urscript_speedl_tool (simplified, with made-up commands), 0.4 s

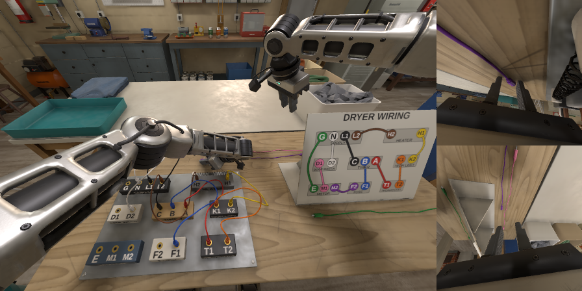R 228 240 424, 43 89 17, -40 2 92, 26. L -55 480 401, -64 67 37, -50 0 -87, 31. Base. Head 0 45. Camera 1295, 0 71 71, 100 0 0

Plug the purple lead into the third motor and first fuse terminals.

right: speedl(in_tool([0.000, 0.000, 0.000, 0.00, 0.00, 0.00]), a=5)
right: rq_move(194)
left: speedl(in_tool([0.002, -0.001, 0.000, 0.00, -0.01, 0.00]), a=5)
left: rq_move(255)
set_base([0.000, 0.000, 0.000])
set_head([0.00, 0.00])
